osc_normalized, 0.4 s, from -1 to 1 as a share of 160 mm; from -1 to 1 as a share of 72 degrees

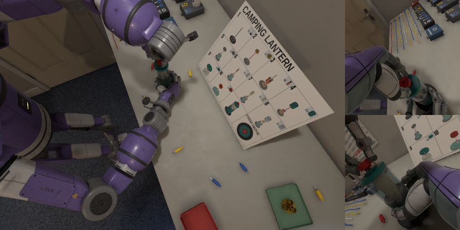R 521 -6 53, -1 95 -33, 100 1 0, 49, tips 16 14 124, 25 78 126, 6 78 126, -10 43 56. L 521 1 162, 0 1 -100, 22 -97 -1, 25, tips 15 -26 124, 24 -65 125, 7 -66 125, -10 -43 56. Base. Camera 457 -393 681, 5 32 -94, 93 -37 -8

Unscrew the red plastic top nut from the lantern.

[0.000, 0.000, 0.000, 0.000, 0.000, 0.000, 0.28, 0.000, 0.000, 0.000, 0.000, 0.000, 0.000, 0.000, 0.000, 0.000, 0.000, 0.000, 0.000, 0.003, 0.002, -0.005, 0.000, 0.000, -0.323, 0.35, 0.000, 0.006, 0.000, 0.000, -0.023, 0.000, 0.000, -0.009, 0.001, 0.000, 0.007, 0.047, 0.000, 0.000, 0.000]
